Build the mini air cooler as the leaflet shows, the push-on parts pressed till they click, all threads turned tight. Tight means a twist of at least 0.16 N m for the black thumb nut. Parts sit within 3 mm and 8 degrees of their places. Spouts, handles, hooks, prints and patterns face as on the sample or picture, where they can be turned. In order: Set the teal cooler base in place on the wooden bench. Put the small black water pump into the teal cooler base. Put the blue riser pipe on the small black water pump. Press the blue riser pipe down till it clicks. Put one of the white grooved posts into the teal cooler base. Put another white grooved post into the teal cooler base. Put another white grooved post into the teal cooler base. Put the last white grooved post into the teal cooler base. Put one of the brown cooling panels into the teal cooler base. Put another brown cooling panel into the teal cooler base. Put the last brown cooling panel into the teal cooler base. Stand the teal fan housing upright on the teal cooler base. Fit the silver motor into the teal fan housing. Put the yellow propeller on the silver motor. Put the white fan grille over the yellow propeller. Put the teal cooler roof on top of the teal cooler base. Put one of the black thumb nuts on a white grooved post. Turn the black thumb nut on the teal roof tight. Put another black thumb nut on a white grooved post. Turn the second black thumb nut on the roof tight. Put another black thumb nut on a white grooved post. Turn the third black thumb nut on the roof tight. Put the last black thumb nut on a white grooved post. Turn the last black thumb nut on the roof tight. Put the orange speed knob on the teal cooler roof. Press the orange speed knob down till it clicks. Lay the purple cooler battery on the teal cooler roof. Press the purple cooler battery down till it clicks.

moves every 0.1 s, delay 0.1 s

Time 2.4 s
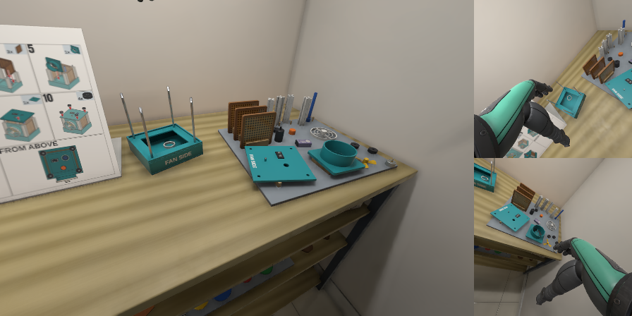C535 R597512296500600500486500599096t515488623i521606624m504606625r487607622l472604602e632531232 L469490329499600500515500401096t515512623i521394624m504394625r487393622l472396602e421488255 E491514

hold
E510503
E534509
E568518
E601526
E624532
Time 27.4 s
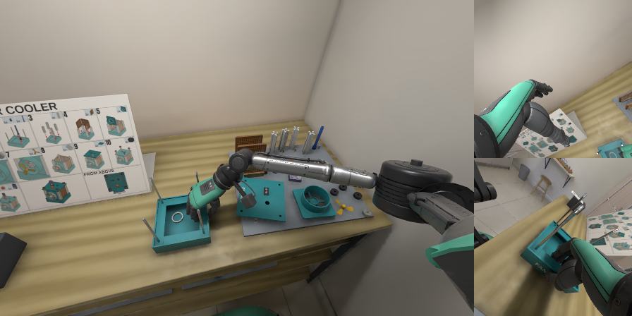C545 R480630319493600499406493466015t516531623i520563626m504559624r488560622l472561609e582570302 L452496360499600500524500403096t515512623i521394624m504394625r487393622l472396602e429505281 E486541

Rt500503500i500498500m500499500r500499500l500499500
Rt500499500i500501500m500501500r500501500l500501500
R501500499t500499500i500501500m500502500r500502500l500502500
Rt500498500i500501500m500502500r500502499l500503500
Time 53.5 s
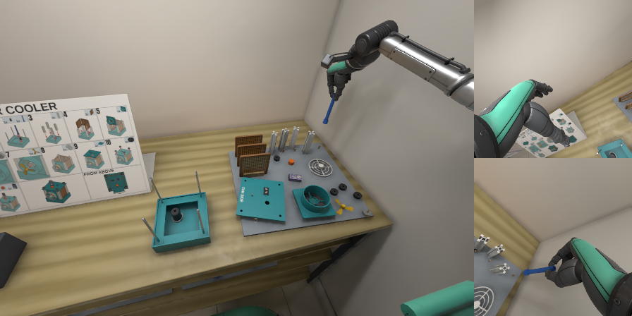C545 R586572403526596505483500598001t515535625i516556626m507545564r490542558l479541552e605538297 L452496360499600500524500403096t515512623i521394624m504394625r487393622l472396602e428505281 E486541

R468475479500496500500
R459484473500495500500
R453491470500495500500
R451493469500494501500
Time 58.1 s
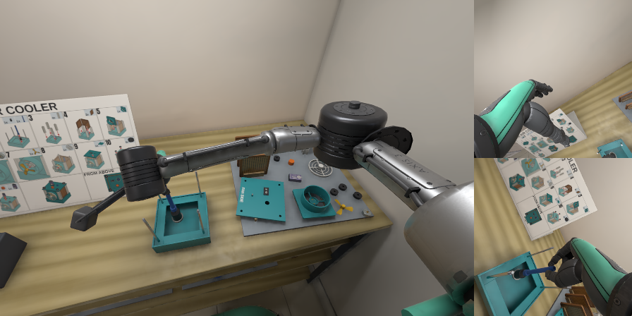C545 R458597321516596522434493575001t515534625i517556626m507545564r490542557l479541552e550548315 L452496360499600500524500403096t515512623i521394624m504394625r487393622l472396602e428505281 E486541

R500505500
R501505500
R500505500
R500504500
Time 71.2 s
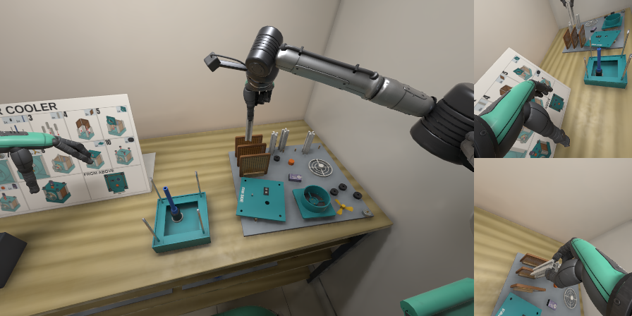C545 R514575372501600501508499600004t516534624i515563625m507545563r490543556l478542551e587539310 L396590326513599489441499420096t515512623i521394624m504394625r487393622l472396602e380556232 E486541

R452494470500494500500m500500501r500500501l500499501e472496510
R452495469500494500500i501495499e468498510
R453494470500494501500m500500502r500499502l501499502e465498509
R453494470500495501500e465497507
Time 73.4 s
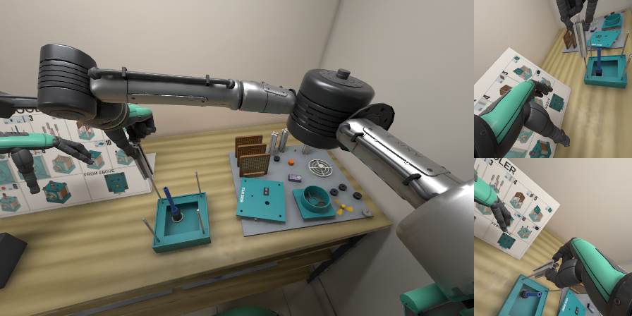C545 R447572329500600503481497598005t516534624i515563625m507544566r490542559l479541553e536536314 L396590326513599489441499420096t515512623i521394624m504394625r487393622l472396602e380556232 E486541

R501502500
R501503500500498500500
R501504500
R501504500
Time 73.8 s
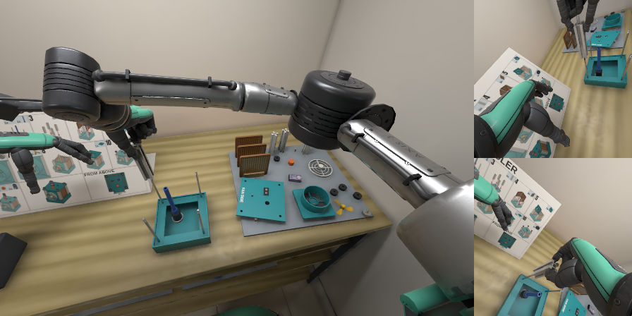C545 R447573329500600503480497598005t516534624i515563625m507544566r490542559l479541553e537536314 L396590326513599489441499420096t515512623i521394624m504394625r487393622l472396602e380557232 E486541

R500504500
hold
R500502500
hold
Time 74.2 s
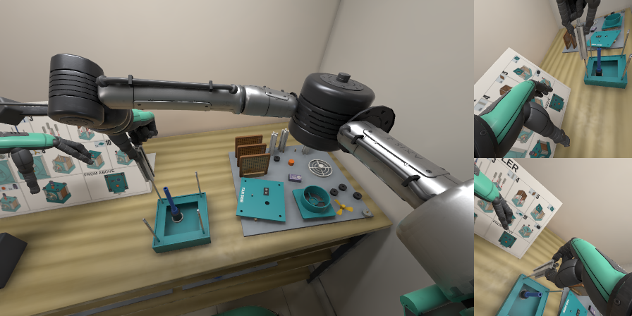C545 R447574329500600503479497598005t516534624i515563625m507544566r490542559l479541553e537537314 L396590326513599489441499420096t515512623i521394624m504394625r487393622l472396602e380556232 E486541

hold
hold
R500502499
R500506499
R500514500
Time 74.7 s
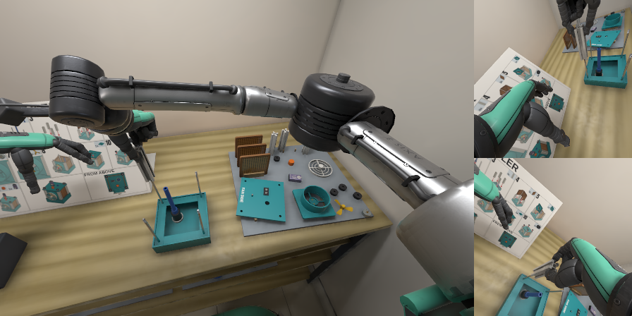C545 R447575329500600503479497598005t516534624i515563625m507544566r490542559l479541553e537538314 L396590326513599489441499420096t515512623i521394624m504394625r487393622l472396602e380557232 E486541

R501520500500499499500
R501526500
R500529500e502510500
R500531500
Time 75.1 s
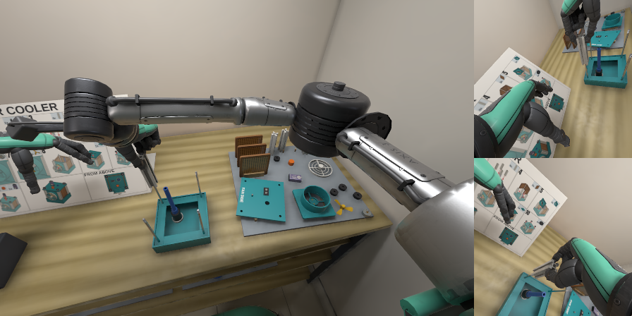C545 R447582329501600503478498598005t516534624i515563625m507544566r490542559l479541553e537541314 L396590326513599489441499420096t515512623i521394624m504394625r487393622l472396602e380557232 E486541

R501530500
R501529499
R501528499
R500524499
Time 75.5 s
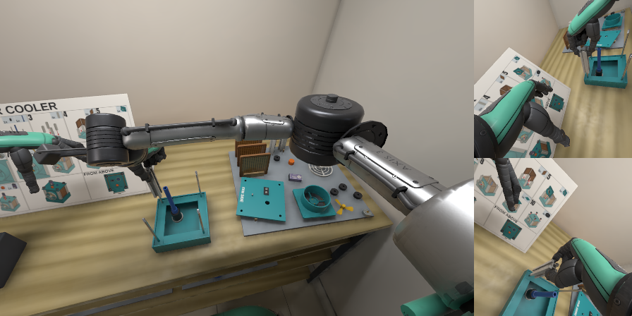C545 R447593329501600502478498598005t516534624i515563625m507544566r490542559l479541553e538546313 L396590326513599489441499420096t515512623i521394624m504394625r487393622l472396602e380556232 E486541

R500519500
R501514500t499505498i501493498
R501509500i501494498
R500505500
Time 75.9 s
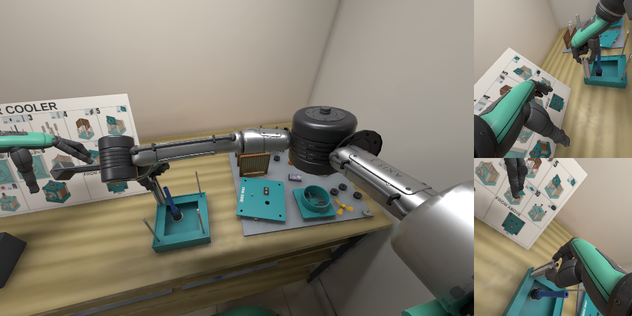C545 R447603329501600503478498598005t516534624i515563625m507544566r490542559l479541553e538550312 L396590326513599489441499420096t515512623i521394624m504394625r487393622l472396602e380556232 E486541

R500503500t500505499
hold
R501500500
hold
hold
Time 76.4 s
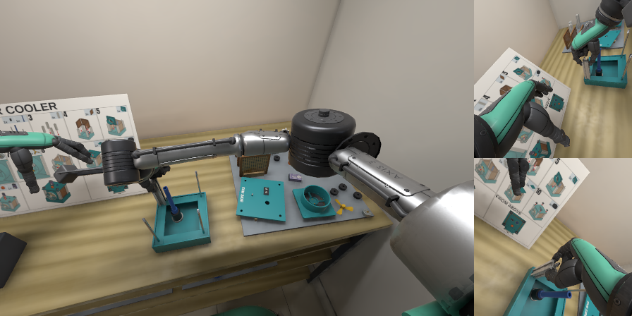C545 R447604329500600503478498598005t515534624i515563625m507544566r490542559l479541553e538551312 L396590326513599489441499420096t515512623i521394624m504394625r487393622l472396602e380556232 E486541

Rt500503499i500497499
Rt499500500i499500500
Rt500499500i500501500
Rt500498500i500502500
Rt500497500i500502500
Rt500497500i500503500
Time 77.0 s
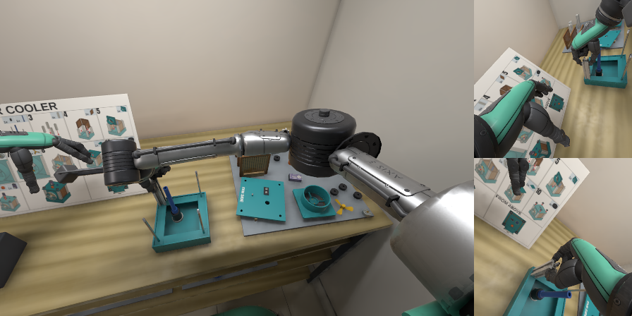C545 R447604329500600503478498598006t515533624i515564625m507544566r490542559l479541553e538551312 L396590326513599489441499420096t515512623i521394624m504394625r487393622l472396602e380556232 E486541

Rt500492500i500507500m500500502r500500502l500500502
Ri500505500r500498503l500498503
Ri500502500m500500506r500498504l501498503
Rr500498503l501499503
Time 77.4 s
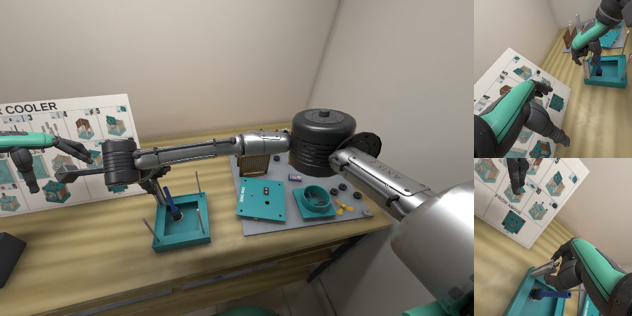C545 R447604329501600503478498598017t515525624i515570625m507544568r490541560l479540555e538551312 L396590326513599489441499420096t515512623i521394624m504394625r487393622l472396602e380556232 E486541

R500498500m500499505r500500502l500500502
R500495500m500500502r500500502l500500502e500494501
R502490501m500500502
R505486505r500500502l500500501
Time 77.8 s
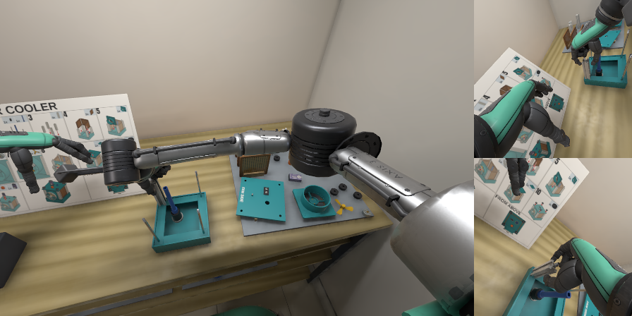C545 R447604329500600503478498598018t515524624i515570625m507544573r490540564l479539558e538550312 L396590326513599489441499420096t515512623i521394624m504394625r487393622l472396602e380556232 E486541

R511485513500499500500t500498500i500502500
R518486522500498500500r500501501l500500501
R526491531500498500500
R533496538500497500500
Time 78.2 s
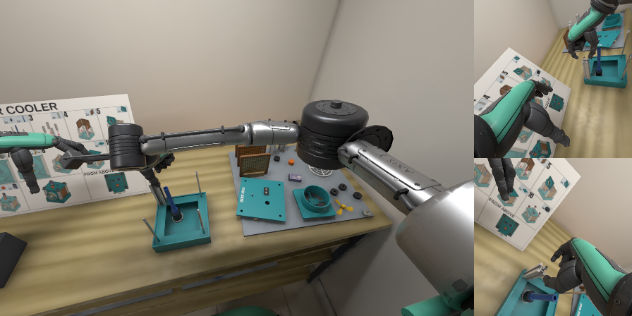C545 R451599334501600503477498597020t515522624i515571625m507544575r490540566l479539559e543547314 L396590326513599489441499420096t515512623i521394624m504394625r487393622l472396602e380556232 E486541

R537500543500497500500e538495504
R538501544500497500500e537494502
R537501544500497500500e534496500
R537501544500497500500e531498498
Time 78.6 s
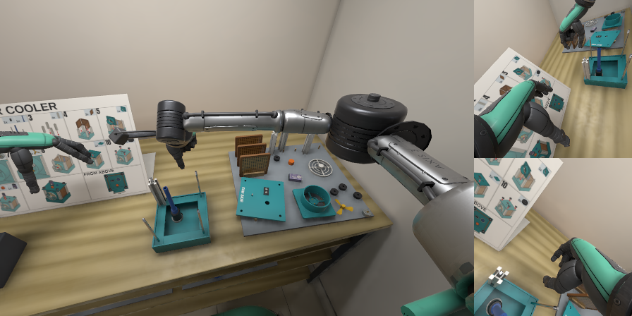C545 R465598350501600502473498596021t515522624i515572625m507544575r490540566l479539560e557545316 L396590326513599489441499420096t515512623i521394624m504394625r487393622l472396602e380556232 E486541

R537502543500497500500e528499497
R537501543500497500500e525498496
R539501541499497500500e523499496
R541501539500497500500e524498495
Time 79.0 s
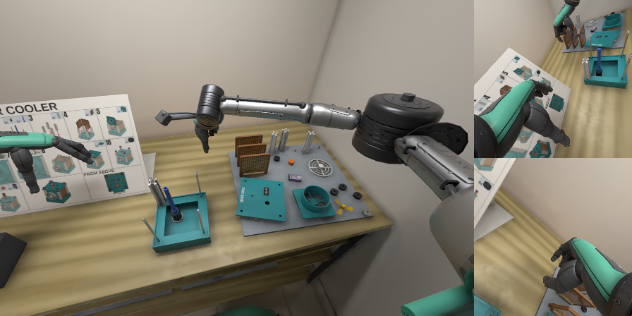C545 R478598365501600502469498595021t515522624i515572625m507544575r490540566l479539560e568545315 L396590326513599489441499420096t515512623i521394624m504394625r487393622l472396602e380556232 E486541

R545502533500497500500
R548501528500497500500
R552501523500497500500
R553501520500497500500
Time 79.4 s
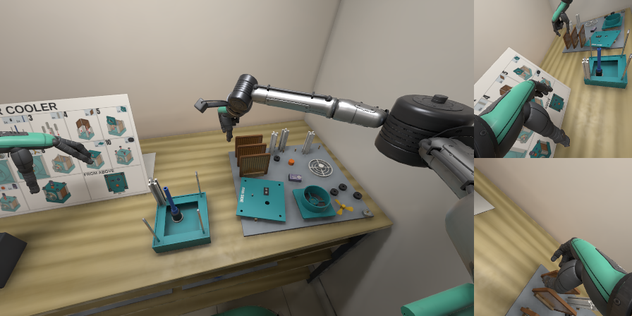C545 R495599380501600501465499594021t515522624i515572625m507544575r490540566l479539560e578544312 L396590326513599489441499420096t515512623i521394624m504394625r487393622l472396602e380556231 E486541

R554501518500497500500e529497488
R554501518500497500500e526496488
R554501518500497500500e523497488
R554501518499496500500e520499488
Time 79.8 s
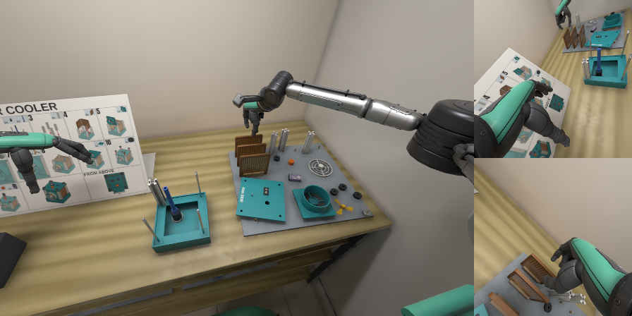C545 R519600389501600501461499592021t515522624i515572625m507544575r490540566l479539560e590544308 L396590326513599489441499420096t515512623i521394624m504394625r487393622l472396602e380556232 E486541

R554502518e516500490
R553504518500497500500e512501493
R546506516500497500500
R537509513
